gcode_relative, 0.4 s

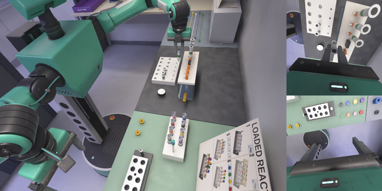R 381 -480 321, 0 0 -100, 0 -100 0, 110. L 575 216 233, 0 0 -100, 100 0 0, 21. Base. Camera 680 -546 748, -30 61 -74, 95 28 -15

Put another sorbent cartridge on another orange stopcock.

T1 G91 G1 X0.0 Y-0.7 Z-0.3
T2 G91 G1 X50.8 Y-40.6 Z26.3 A0.0 B0.0 C0.0 S0.0
